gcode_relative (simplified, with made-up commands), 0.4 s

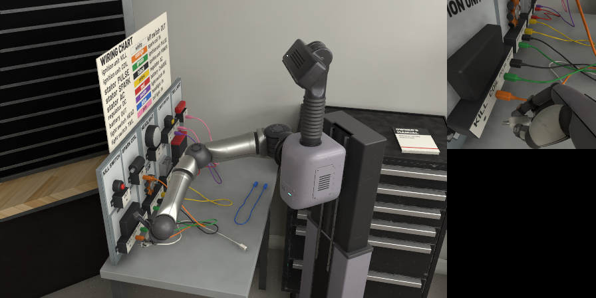R 570 -172 73, 59 -33 -74, -71 -65 -28, 0, tips 4 36 101, 15 52 107, 5 38 52, -8 37 47. Base. Camera 809 1054 1122, -35 -80 -49, -91 40 -1

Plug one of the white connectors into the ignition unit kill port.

G91 G1 X-42.8 Y48.1 Z-2.4 A-5.3 B2.6 C4.3 S0.0
